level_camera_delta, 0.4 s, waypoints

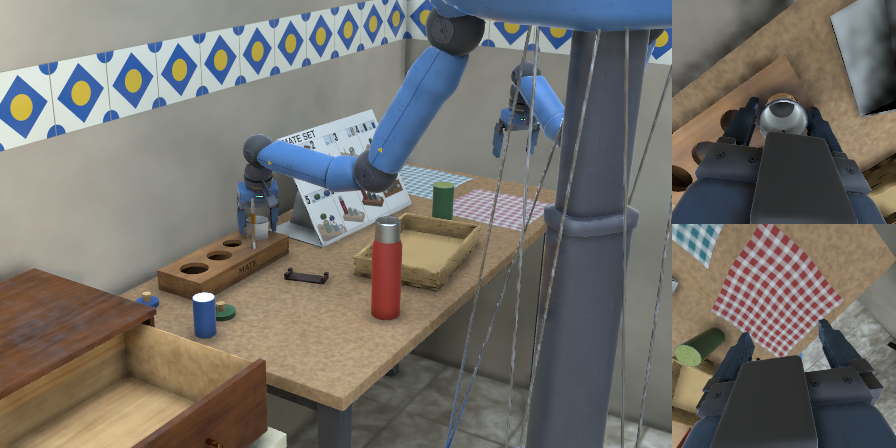R 504 687 2365, -5 99 16, 96 0 29, 94. L -194 791 2036, -6 96 26, 97 0 25, 70. Base. Camera 866, 0 36 93, 100 0 0

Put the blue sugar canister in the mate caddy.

R500500500 L485455486499494500500 B500500500
